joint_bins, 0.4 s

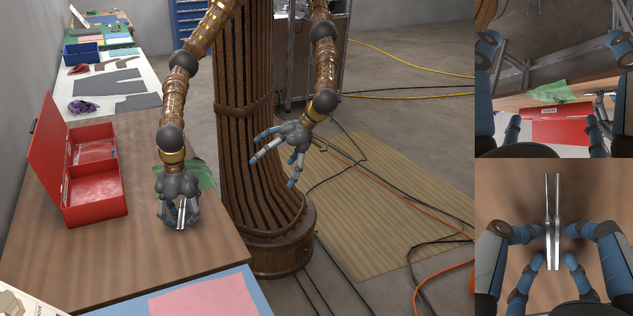R joints -38 -42 88 79 43 -81 -44, 63 -819 868, 0 0 -100, 97 -23 0, 56, tips 0 -37 179, 38 0 179, 0 38 179, -38 0 179. L joints -54 48 -37 35 63 -77 -139, 245 -494 943, -53 -20 -82, 79 -46 -40, 195, tips 0 109 179, 110 0 179, 0 -110 179, -110 0 179. Torso joints 601. Base. Camera 654 -1505 1599, -42 75 -51, 88 47 -3

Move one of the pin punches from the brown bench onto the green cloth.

128 128 128 128 128 128 128 56 128 129 128 122 128 128 128 122 128 133 128 128 128 128 128 128 128 128 128 255 128 128 128 128 128 128 128 128 128 128 128 128 128 128 128 128
